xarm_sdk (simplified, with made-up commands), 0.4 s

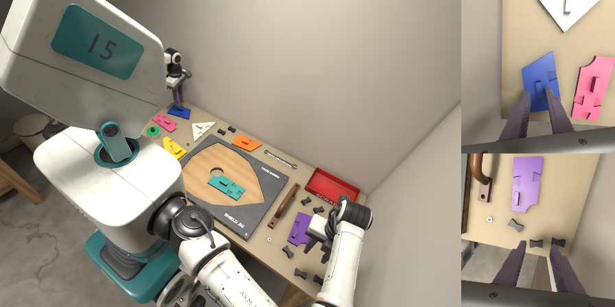R 280 -519 136, 0 0 -100, 8 -100 0, 44. L 623 380 64, 0 0 -100, -98 -22 0, 28. Base. Camera -87 -414 882, 55 34 -76, 58 -81 5
right.set_servo_cartesian([279.8, -519.5, 136.3, 180.0, 0.3, 4.8])
right.set_gripper_position(293)
left.set_servo_cartesian([623.3, 379.5, 64.4, -179.8, -0.2, -77.2])
left.set_gripper_position(189)
base.move(0.0, 0.0, 0.0)

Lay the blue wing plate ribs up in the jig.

right.set_servo_cartesian([280.4, -519.2, 136.3, 180.0, 0.3, 4.8])
left.set_servo_cartesian([623.0, 378.6, 54.4, -179.9, -0.2, -77.2])
left.set_gripper_position(185)
